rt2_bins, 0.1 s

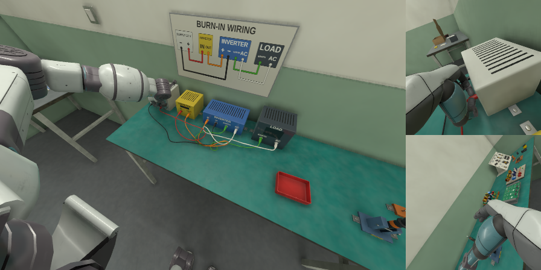R 360 -540 303, 88 45 -19, 43 -89 -13, 119, tips 21 -14 152, 30 130 154, 6 130 155. L 717 596 35, 23 0 -97, -1 -100 -1, 0, tips 23 -46 133, 27 -71 136, 9 -56 79. Base. Head 26 51. Camera 189 34 623, 57 28 -77, 44 -90 0

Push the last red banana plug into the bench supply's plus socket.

0 128 128 128 128 128 128 0 128 128 128 128 128 128 128 128 128 129 128 128 128 128 128 255 128 128 128 128 128 128 128 128 128 128 128 128 128 128
